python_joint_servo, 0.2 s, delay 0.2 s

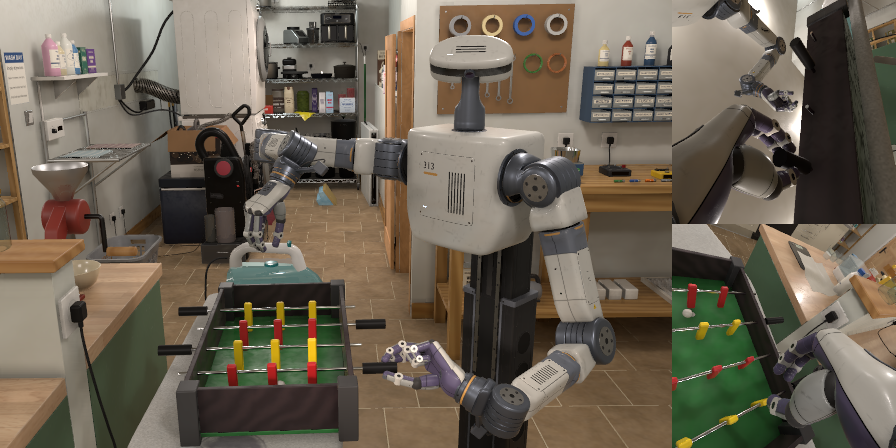R joints 97 62 -86 130 -116 81 -112, 486 -208 1127, 0 0 -100, 100 3 0, 24, tips 15 27 124, 24 66 125, 6 66 125, -10 40 66, -21 39 60. L joints -4 19 4 92 126 -77 -161, 475 157 959, 77 -64 0, 56 67 -49, 14, tips 15 -32 124, 24 -61 126, 6 -61 125, -10 -43 55, -22 -42 51. Torso joints 766. Base. Camera 1264 912 1537, -64 -73 -26, -75 66 -1
right.servo_j([1.689, 1.078, -1.502, 2.268, -2.017, 1.413, -1.952])
right.gripper.move(0.024)
right.move_thumb(0.015, 0.027, 0.124)
right.move_index(0.024, 0.066, 0.125)
right.move_middle(0.006, 0.066, 0.125)
right.move_ring(-0.010, 0.040, 0.066)
right.move_little(-0.021, 0.039, 0.060)
left.servo_j([-0.066, 0.324, 0.064, 1.610, 2.206, -1.336, -2.806])
left.gripper.move(0.014)
left.move_thumb(0.015, -0.032, 0.124)
left.move_index(0.024, -0.061, 0.126)
left.move_middle(0.006, -0.061, 0.125)
left.move_ring(-0.010, -0.043, 0.055)
left.move_little(-0.022, -0.042, 0.051)
torso.move(0.766)
base.move(0.000, 0.000, 0.000)

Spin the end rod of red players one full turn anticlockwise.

right.servo_j([1.690, 1.075, -1.502, 2.266, -2.016, 1.416, -1.951])
right.move_middle(0.006, 0.065, 0.125)
left.servo_j([-0.181, 0.141, 0.069, 1.572, 2.586, -1.120, -2.317])
left.gripper.move(0.000)
left.move_thumb(0.016, -0.047, 0.120)
left.move_index(0.022, -0.052, 0.123)
left.move_middle(0.006, -0.053, 0.121)
left.move_ring(-0.010, -0.043, 0.056)
left.move_little(-0.021, -0.041, 0.051)
